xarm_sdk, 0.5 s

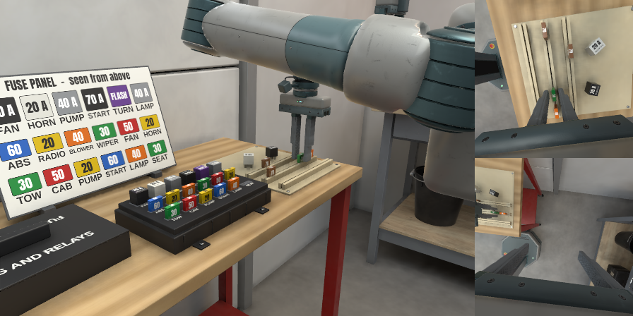R 412 -441 1155, 0 0 -100, 0 -100 0, 128. L 486 -106 898, 0 0 -100, 100 4 0, 25. Base. Camera -34 766 1212, 62 -72 -31, -76 -65 1
right.set_servo_cartesian([411.8, -440.6, 1155.0, -179.9, 0.1, 0.0])
right.set_gripper_position(850)
left.set_servo_cartesian([486.0, -106.2, 897.6, 179.9, -0.1, 92.1])
left.set_gripper_position(167)
base.move(0.0, 0.0, 0.0)

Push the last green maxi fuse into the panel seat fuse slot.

right.set_servo_cartesian([412.2, -440.7, 1154.8, -179.9, 0.2, 0.0])
left.set_servo_cartesian([486.3, -104.8, 910.8, 179.9, -0.1, 92.1])
left.set_gripper_position(1)
base.move(0.1, 0.0, 0.0)
